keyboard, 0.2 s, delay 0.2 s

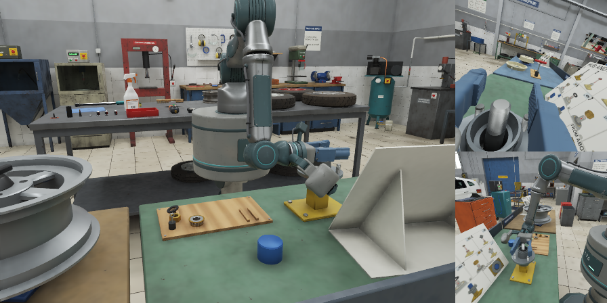R 324 236 823, 97 6 26, 26 1 -97, 70. Base. Camera 418, 0 27 96, 100 0 0

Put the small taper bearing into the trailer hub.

> a18 r20 s5 k1 j2 x16
